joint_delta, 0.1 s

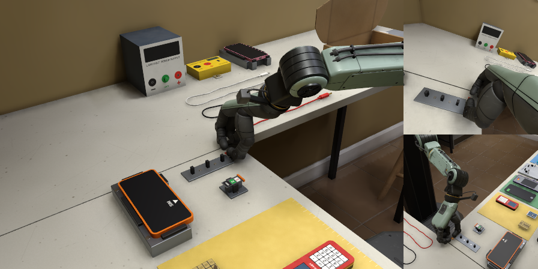R joints 17 5 87 -34 -71 89, 558 -251 -3, 31 -2 -95, -8 -100 -1, 2, tips 23 41 128, 24 72 130, 8 52 90, -13 48 80. Torso joints 738. Camera 893 336 461, -36 -77 -52, -89 46 -6

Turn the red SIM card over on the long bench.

R500500499500500500498t499504501i500497501m500500500r500500499
